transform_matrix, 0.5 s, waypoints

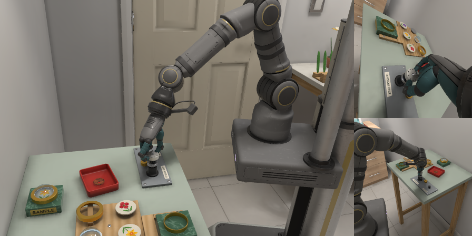R 423 279 878, -3 2 -100, 50 87 0, 16, tips 14 19 90, 14 60 91, 5 37 55. Base. Camera 314 1001 1368, 6 -89 -45, -100 -8 4
matrix: -0.867 0.497 -0.030 0.423 0.497 0.868 0.016 0.279 0.034 -0.001 -0.999 0.878; gripper: 0.016; thumb: 0.014 0.019 0.090; index: 0.014 0.060 0.091; middle: 0.005 0.037 0.055
base: 0.000 0.000 0.000

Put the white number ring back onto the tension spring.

gripper: 0.019; thumb: 0.014 0.017 0.090; index: 0.014 0.061 0.091
